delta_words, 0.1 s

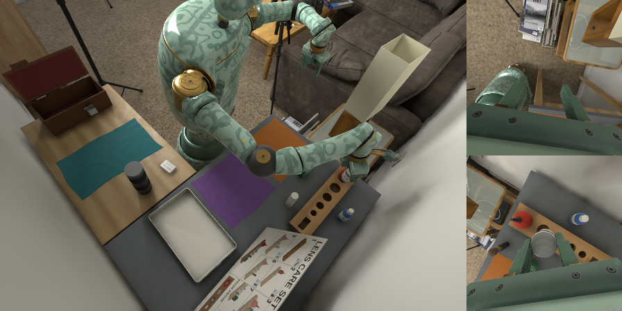R 459 750 408, 30 95 -1, -3 0 -100, 40. L 400 757 941, 8 99 7, 66 -1 -75, 60. Base. Camera 935, 5 85 53, 100 -6 0

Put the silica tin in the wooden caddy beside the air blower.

R right 1 down 14 away 1 close 3 L right 0 B500500500
